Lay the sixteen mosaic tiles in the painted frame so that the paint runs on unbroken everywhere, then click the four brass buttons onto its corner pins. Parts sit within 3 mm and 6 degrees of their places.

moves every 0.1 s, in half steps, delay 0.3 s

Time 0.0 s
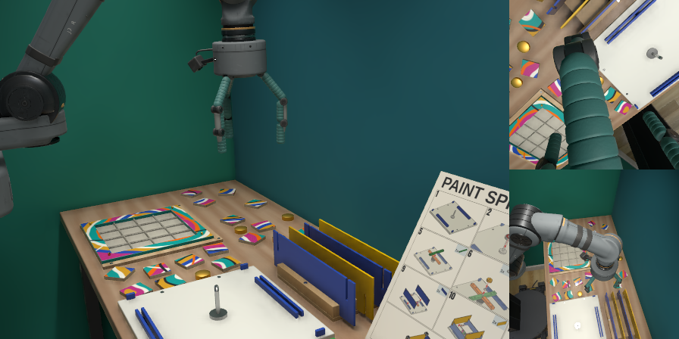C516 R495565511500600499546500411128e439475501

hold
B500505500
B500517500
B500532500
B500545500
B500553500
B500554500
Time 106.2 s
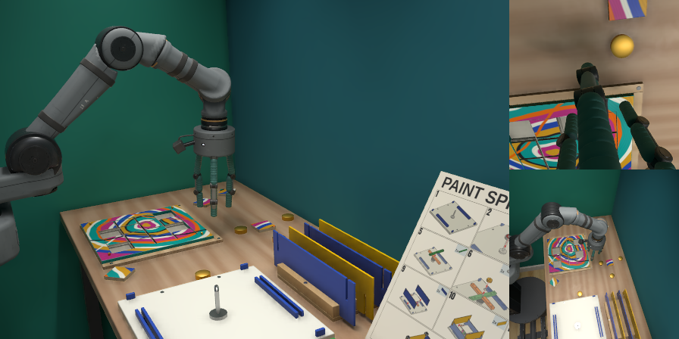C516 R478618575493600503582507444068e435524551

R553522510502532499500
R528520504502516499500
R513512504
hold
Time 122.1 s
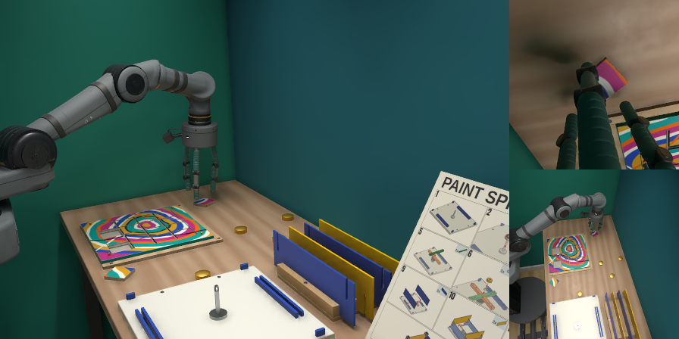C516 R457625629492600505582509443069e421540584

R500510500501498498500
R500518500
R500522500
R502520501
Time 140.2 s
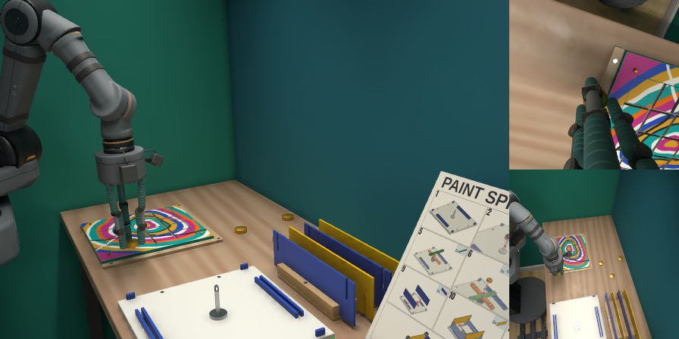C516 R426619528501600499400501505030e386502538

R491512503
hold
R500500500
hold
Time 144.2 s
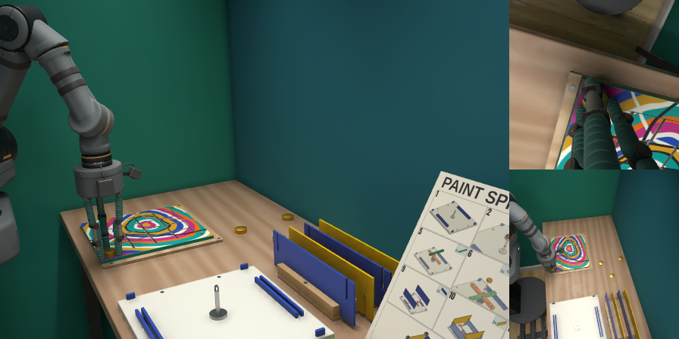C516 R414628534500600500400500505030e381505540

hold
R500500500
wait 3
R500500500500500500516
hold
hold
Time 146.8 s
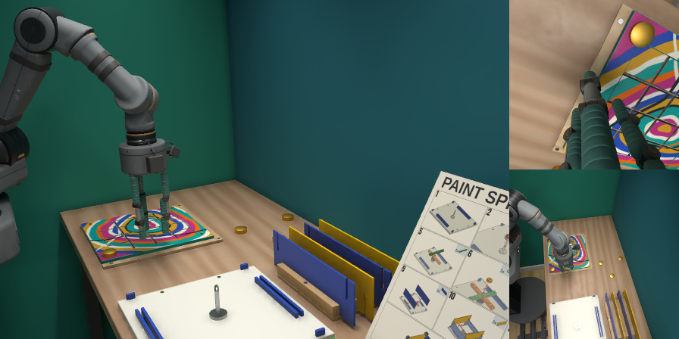C516 R445617539500600500401500488046e399509543

R617506522503482497500
R617510522503482497500
R616512524501482496500
R614514523501482496500
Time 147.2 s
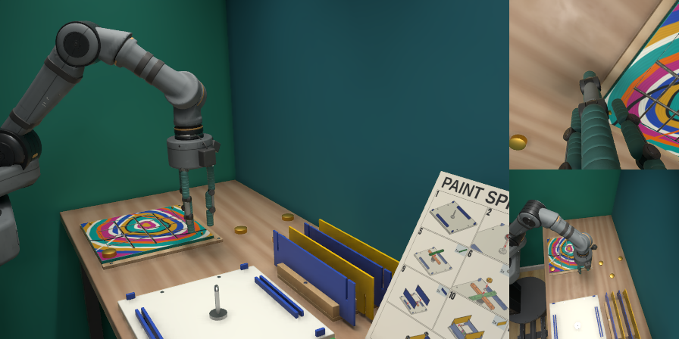C516 R467617544500600500403500477046e414516543

R612516523503482497500
R603518518503484497500
R585520515503486497500
R555520510501490496500
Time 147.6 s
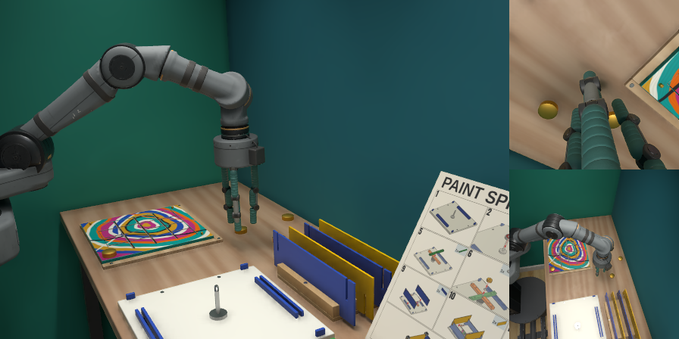C516 R492619549500600500407500464046e435529543

R529518507
R512510503
hold
R502500501502500499500
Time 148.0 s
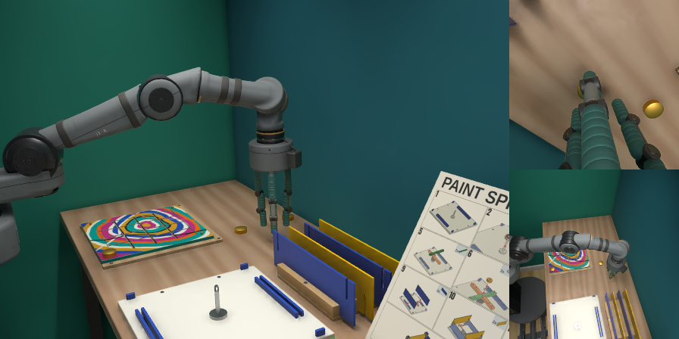C516 R510624552501600500411501454046e452547540

hold
hold
R501512498
R499522498
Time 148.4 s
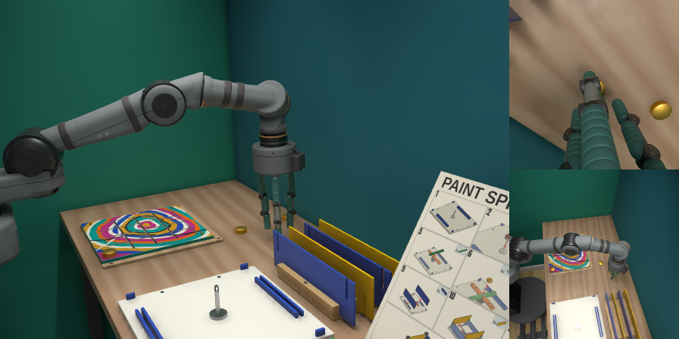C516 R511625552502600501411502454046e452547540

R499524498498500499500
R500522500
R500516500
R500510500
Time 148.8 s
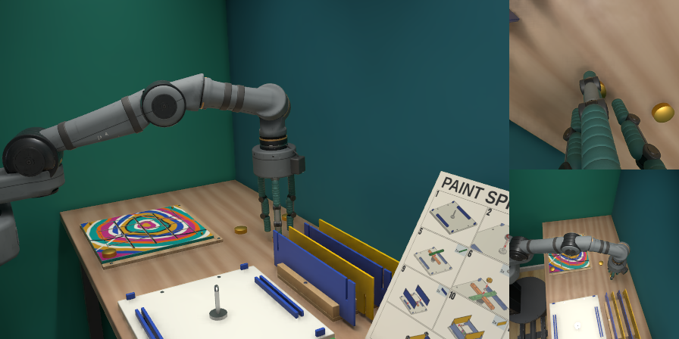C516 R511628552502600501411502454046e452548540

hold
R500500500
hold
R501500498500500500475
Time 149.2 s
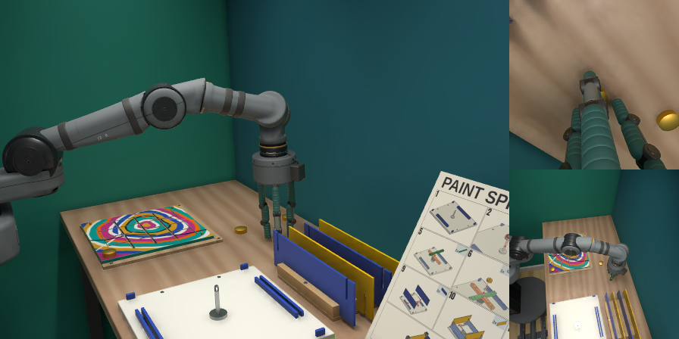C516 R511631552502600501411502454046e452549541

hold
R500500500
hold
hold
hold
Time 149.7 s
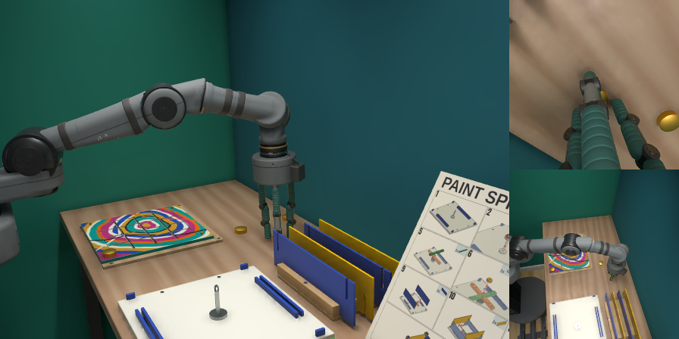C516 R511631552502600501411502454043e452549541

hold
hold
hold
hold
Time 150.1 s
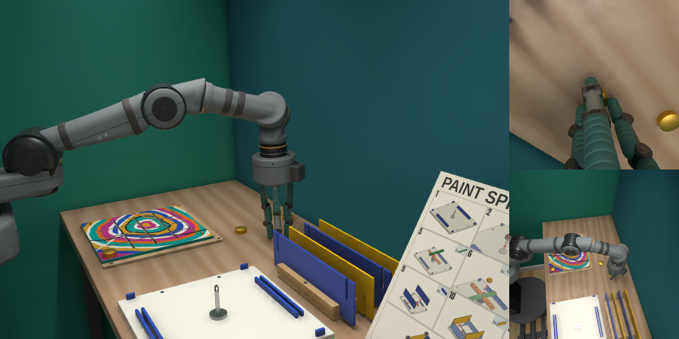C516 R511631552502600501411502454031e452549541

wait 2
R500494500
R500486500
R493478502
R482474503
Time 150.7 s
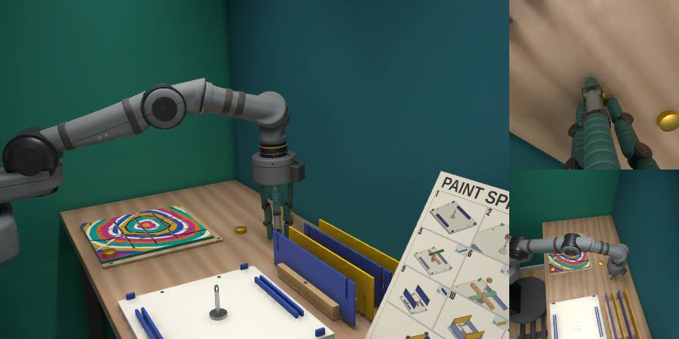C516 R511631552502600500411502454030e452549541

R456466508e457450519
R428460510
R402464515
R387476514
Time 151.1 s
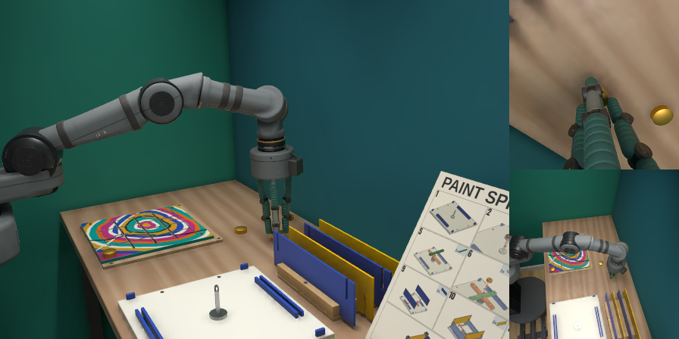C516 R509627552502600501411503454030e450545541

R383492515
R385502516
R397510515
R415514512
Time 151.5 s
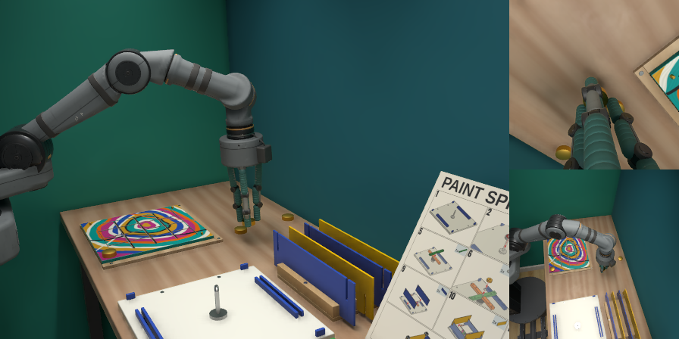C516 R490620555504600501411504454030e431528547

R446518507
R474518503
R491512502
R498504501
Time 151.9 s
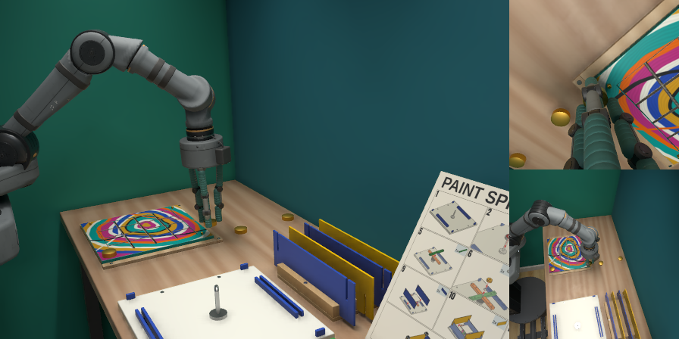C516 R466622559503600501411503454030e413518551

hold
hold
R500504500
R500508500
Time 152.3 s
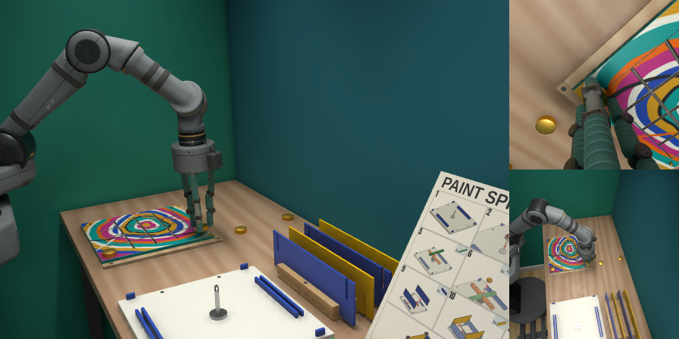C516 R464624559502600501411502454030e413519551

R500510500
R500510500
R500508500
R500506500
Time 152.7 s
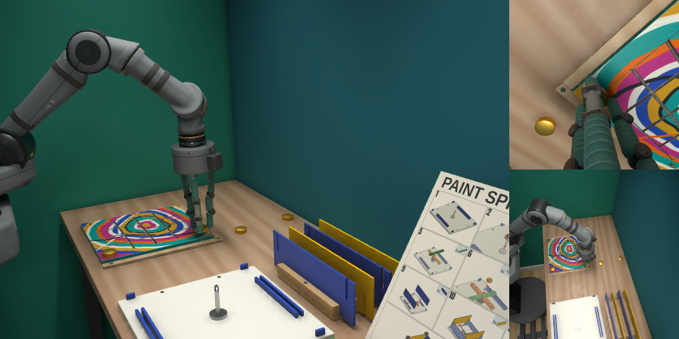C516 R464625559502600501411502454030e413519551

hold
R500502500
hold
hold
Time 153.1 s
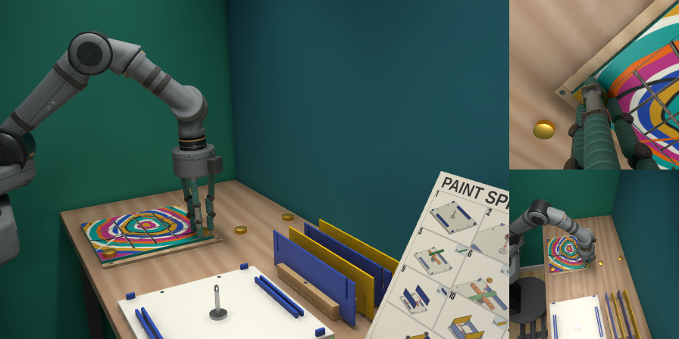C516 R464626559502600501411502454030e414520551

hold
R500502500
R500508500
R500510500
R500516500
R500520500
R500526500
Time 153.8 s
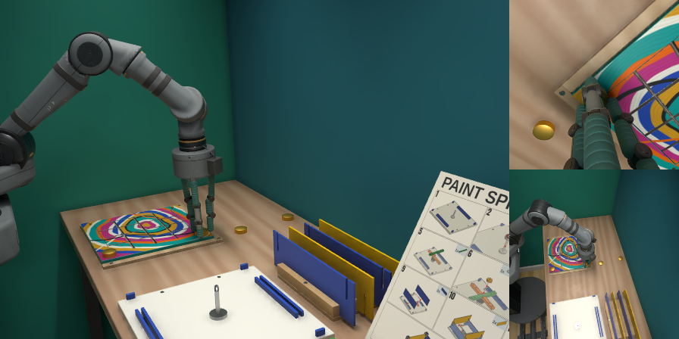C516 R464627559503600501411503454030e414520551

R500530500
R500532500
R500534500
R500536500
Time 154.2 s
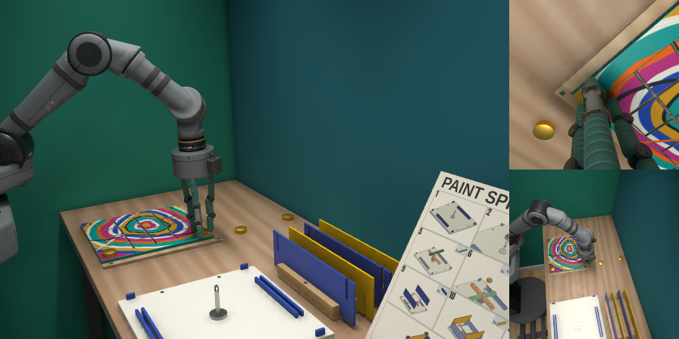C516 R464627559503600501411503454030e414520552

R504504501500500500500
R502504501
hold
hold
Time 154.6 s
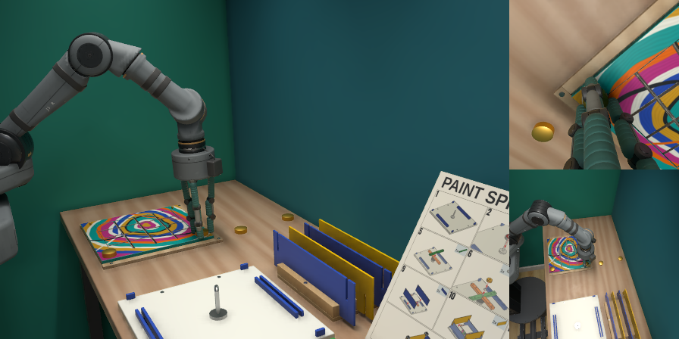C516 R464628559503600500411503454030e415521552

hold
hold
R500500500500502500500
R500498500
hold
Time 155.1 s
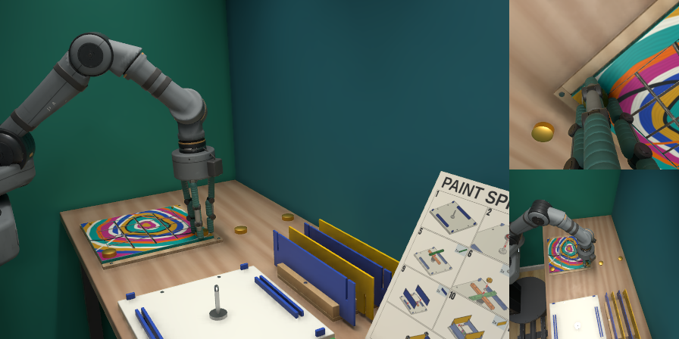C516 R464628559503600500412503453030e414520552

hold
R500496500
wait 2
R500500500
hold
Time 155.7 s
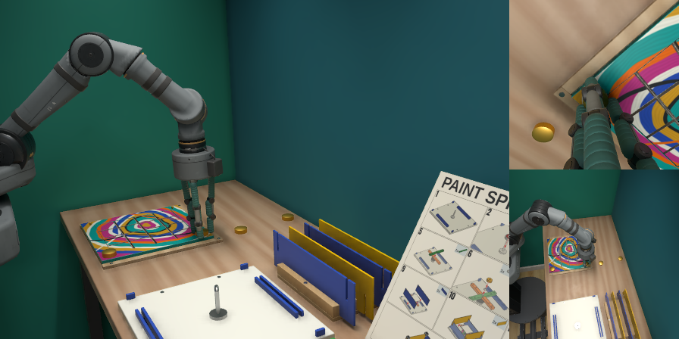C516 R464628559503600500411502454030e414520552

hold
hold
R500500500500500500516
hold
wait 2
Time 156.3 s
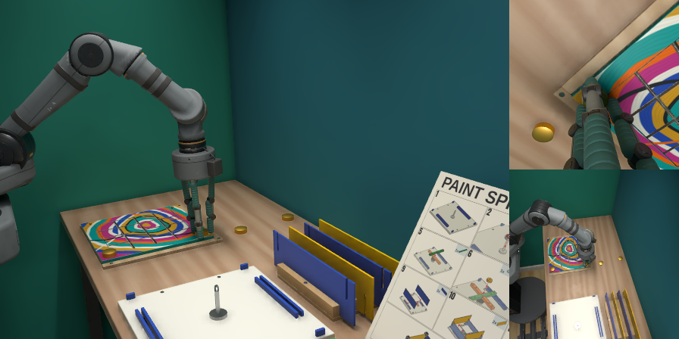C516 R464628559503600500411502454030e414520552

hold
hold
hold
hold
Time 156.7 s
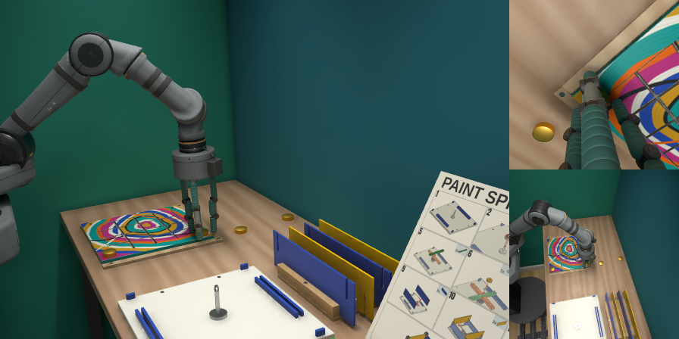C516 R464628559503600500411502454046e414520552

R500492500
R508484502500494500500
R546478520499470502500
R586478540499446504500
R607496548499434504500
R600512544499436502500
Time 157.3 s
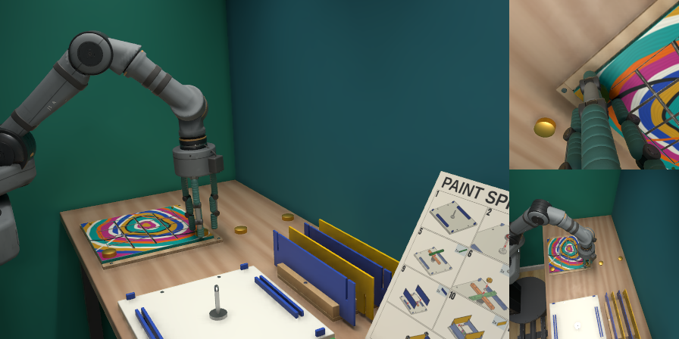C516 R466625560502600500413502450046e414520552

R561510526502460501500
R520504510
hold
R499498502501500498500
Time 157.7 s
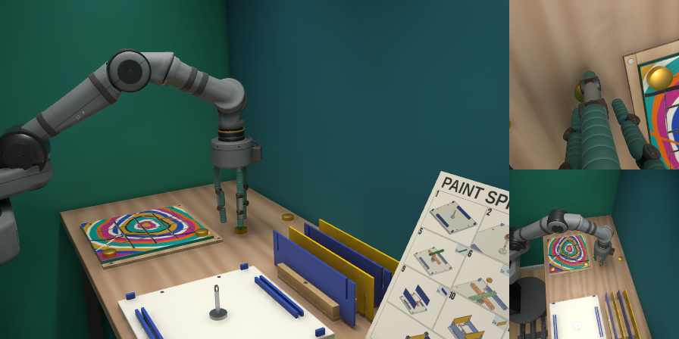C516 R487625569499600499445499416046e434532554

hold
hold
hold
hold
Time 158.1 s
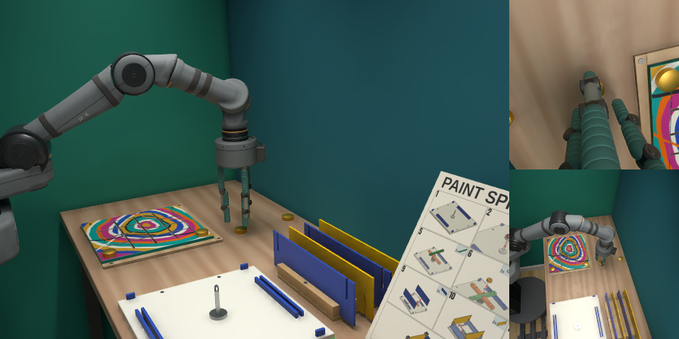C516 R488625570500600500446500416046e434532554

R500512500
R501522498
R501526498
R500522500
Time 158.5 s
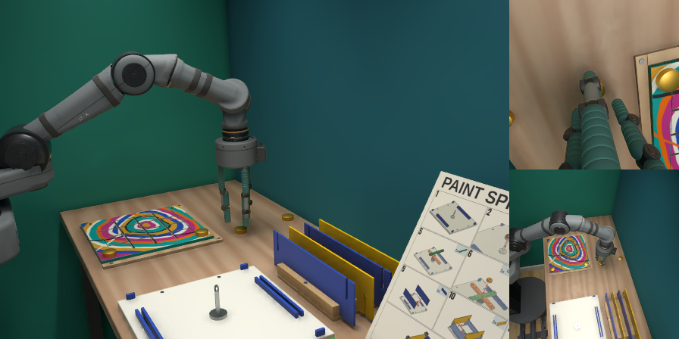C516 R488625569500600500446500416046e434532554

R499514502
R499508502
R500504500
hold
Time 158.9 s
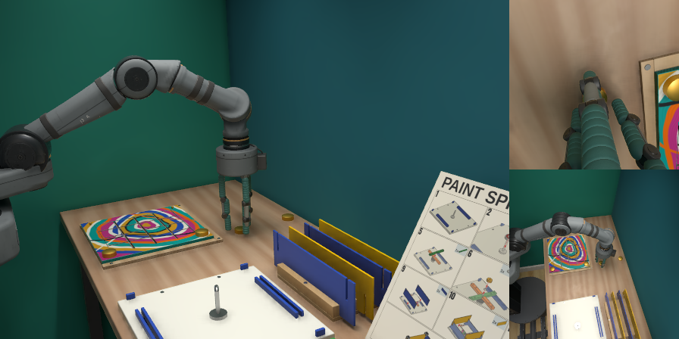C516 R488630569500600500446500416046e435534555

hold
R500500500500500500475
hold
hold
hold
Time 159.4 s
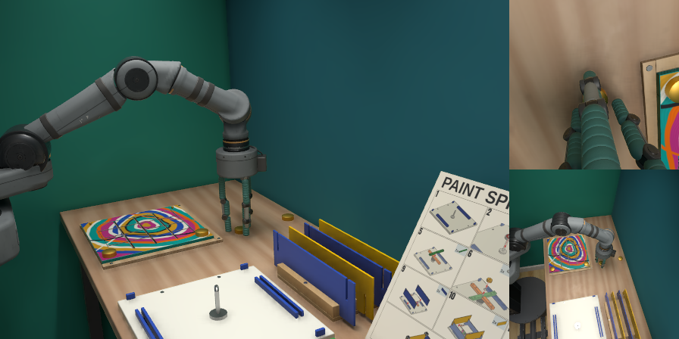C516 R488631569500600500446500416046e435535555

hold
hold
hold
hold
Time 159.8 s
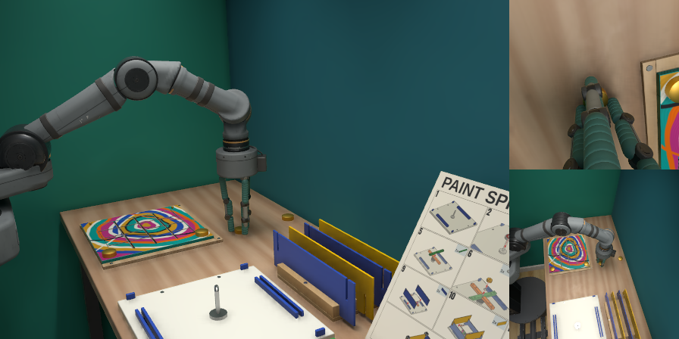C516 R488631569500600500446500416031e435535555

hold
hold
hold
hold
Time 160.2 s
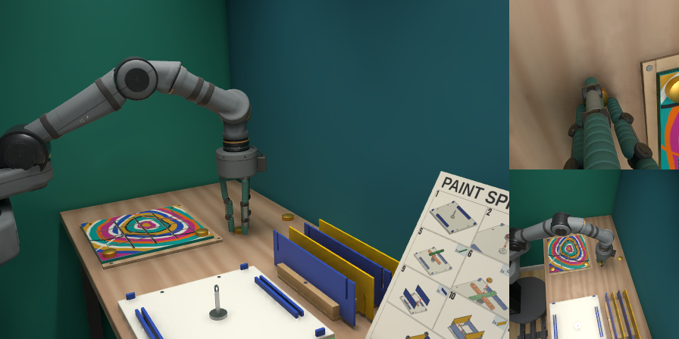C516 R488631569500600500446500416030e435535555

R500494500
R499486502
R494478505
R486472512
R464466529
R441460545
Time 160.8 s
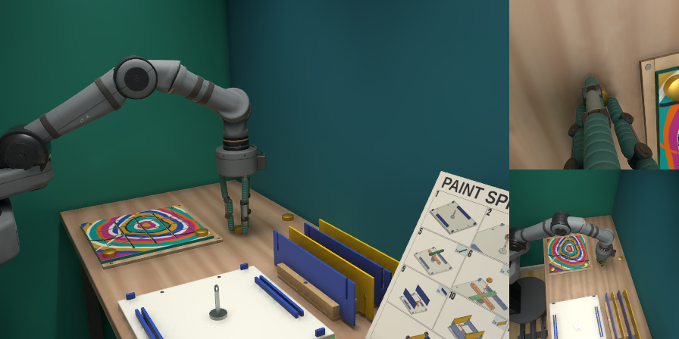C516 R488630569500600500446500416030e435534555

R421462562
R408468571
R404484576
R404496576
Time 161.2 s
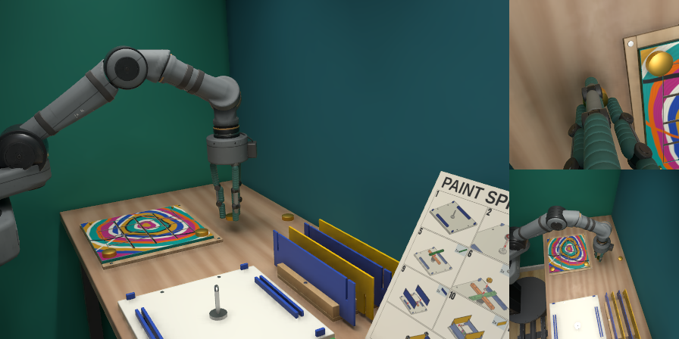C516 R478621577500600500446501416030e423525560

R404506576499498502500
R407510575
R418514565e442504539
R432516553e455506532
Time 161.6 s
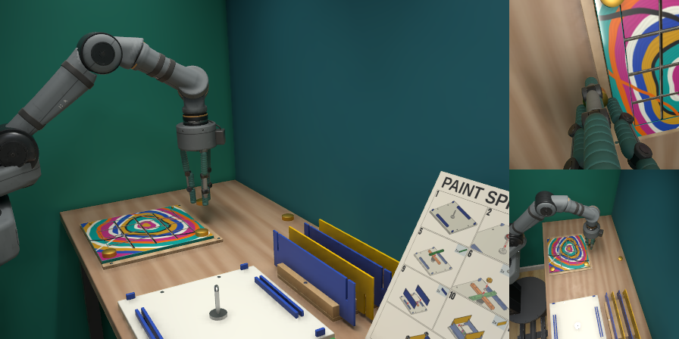C516 R460618592500600500446500416030e411520567

R457518533
R480520517
R494514507
hold
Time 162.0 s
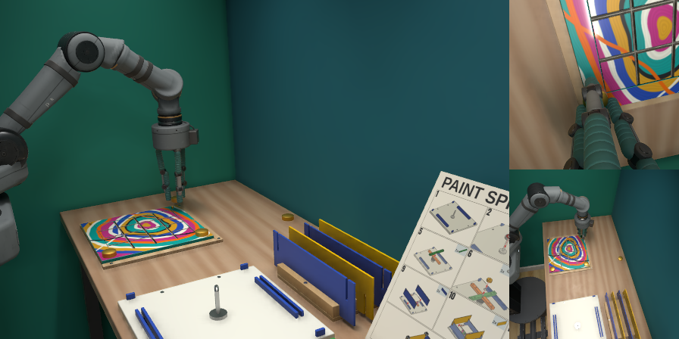C516 R440621607500600500446500416030e398520577

hold
hold
R500504500
R499508502
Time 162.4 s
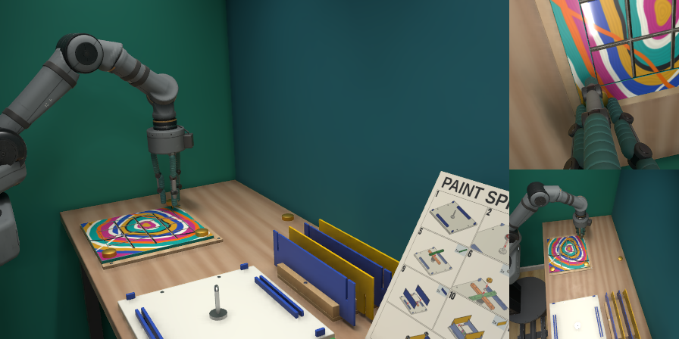C516 R439624609500600500446500416030e398521577

R499510502
R500510500
R500508500
R500506500
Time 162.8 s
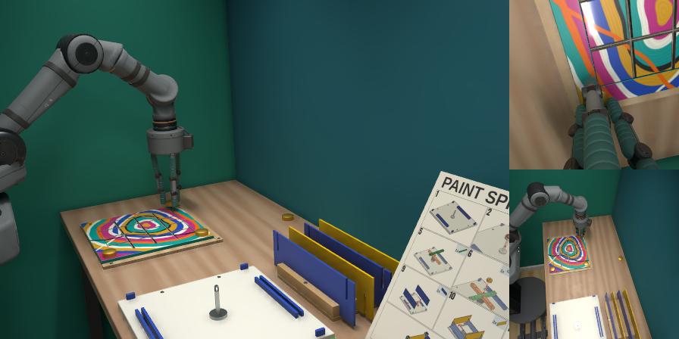C516 R439625609500600500446500416030e399522578

R500504500
hold
hold
R500502500
